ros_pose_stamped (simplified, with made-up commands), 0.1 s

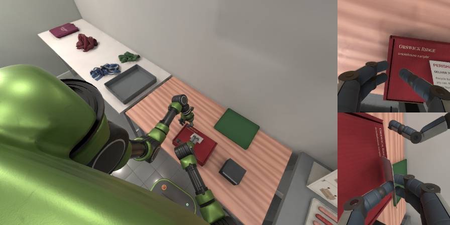R 467 69 167, 88 -9 -47, 47 -5 88, 0, tips 0 -7 144, 12 6 146, -12 6 146. L 540 181 150, 0 0 -100, -8 -100 0, 17, tips 0 18 145, 12 -16 146, -12 -17 146. Base. Camera 93 39 1005, 46 30 -84, 54 -84 0
right_pose: {position: {x: 0.4667, y: 0.0693, z: 0.1670}, orientation: {x: 0.639, y: 0.572, z: 0.345, w: 0.382}}
right_gripper: {position: 0.0000}
right_thumb: {thumb_x: 0.0000, thumb_y: -0.0068, thumb_z: 0.1437}
right_index: {index_x: 0.0115, index_y: 0.0061, index_z: 0.1457}
right_middle: {middle_x: -0.0115, middle_y: 0.0062, middle_z: 0.1457}
left_pose: {position: {x: 0.5403, y: 0.1812, z: 0.1498}, orientation: {x: 0.999, y: -0.038, z: -0.002, w: 0.001}}
left_gripper: {position: 0.0172}
left_thumb: {thumb_x: 0.0000, thumb_y: 0.0177, thumb_z: 0.1451}
left_index: {index_x: 0.0115, index_y: -0.0164, index_z: 0.1463}
left_middle: {middle_x: -0.0115, middle_y: -0.0169, middle_z: 0.1462}
base: {forward: 0.0000, left: 0.0000, turn_left: 0.000}

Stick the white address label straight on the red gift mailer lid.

right_pose: {position: {x: 0.4587, y: 0.0697, z: 0.1460}, orientation: {x: 0.646, y: 0.574, z: 0.337, w: 0.372}}
right_gripper: {position: 0.0004}
right_thumb: {thumb_x: 0.0000, thumb_y: -0.0007, thumb_z: 0.1413}
right_index: {index_x: 0.0115, index_y: -0.0011, index_z: 0.1427}
right_middle: {middle_x: -0.0115, middle_y: -0.0010, middle_z: 0.1425}
left_pose: {position: {x: 0.5303, y: 0.1495, z: 0.1434}, orientation: {x: 0.999, y: -0.045, z: -0.002, w: 0.001}}
left_gripper: {position: 0.0178}
left_thumb: {thumb_x: 0.0000, thumb_y: 0.0180, thumb_z: 0.1452}
left_index: {index_x: 0.0115, index_y: -0.0168, index_z: 0.1464}
left_middle: {middle_x: -0.0115, middle_y: -0.0173, middle_z: 0.1463}
